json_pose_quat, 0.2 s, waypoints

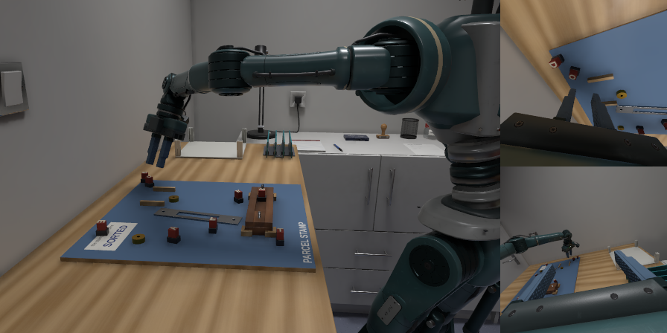R 400 -2 318, 49 87 -7, 87 -50 -4, 110. L 508 565 87, -11 37 -92, -91 -42 -6, 30. Base. Camera -451 830 363, 83 -48 -29, -50 -87 1
{"right": {"position": [0.400, -0.002, 0.318], "rotation": [0.356, -0.640, -0.355, -0.582], "gripper": 0.110}, "left": {"position": [0.508, 0.565, 0.087], "rotation": [0.128, -0.829, 0.523, 0.148], "gripper": 0.030}, "base": [0.000, 0.000, 0.000]}

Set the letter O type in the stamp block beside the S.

{"right": {"rotation": [0.356, -0.639, -0.355, -0.582]}, "left": {"position": [0.529, 0.580, 0.074], "rotation": [0.119, -0.814, 0.540, 0.178]}}
